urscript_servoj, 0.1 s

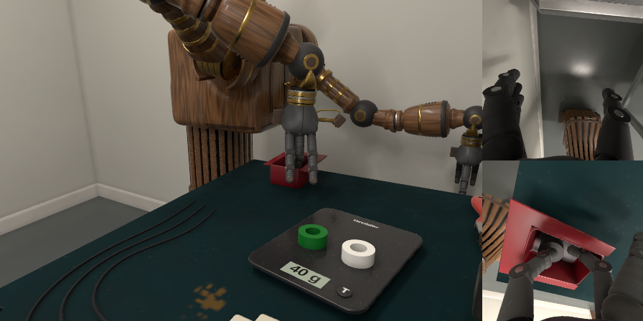R joints -15 119 131 -79 65 -81, 380 -394 807, -5 -7 -100, 53 -84 4, 14, tips 0 -17 145, 23 103 129, 0 15 147, -23 103 129. L joints 48 0 50 0 -98 90, 699 237 605, 0 0 -100, 0 -100 0, 126, tips 0 76 145, 23 -74 147, 0 -74 147, -23 -74 147. Torso joints 531. Camera 709 -1102 1077, -53 79 -30, 84 55 -3
servoj([-0.2598, 2.0834, 2.2783, -1.3726, 1.1294, -1.4062]) # right
rq_move(226) # right
set_thumb([0.000, -0.017, 0.145]) # right
set_index([0.023, 0.103, 0.129]) # right
set_middle([0.000, 0.015, 0.147]) # right
set_ring([-0.023, 0.103, 0.129]) # right
servoj([0.8314, 0.0004, 0.8707, 0.0002, -1.7024, 1.5706]) # left
rq_move(0) # left
set_thumb([0.000, 0.076, 0.145]) # left
set_index([0.023, -0.074, 0.147]) # left
set_middle([0.000, -0.074, 0.147]) # left
set_ring([-0.023, -0.074, 0.147]) # left
set_torso([0.531])

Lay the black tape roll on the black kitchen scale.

servoj([-0.2607, 2.0835, 2.2786, -1.3742, 1.1288, -1.4052]) # right
rq_move(236) # right
set_middle([0.000, 0.010, 0.147]) # right
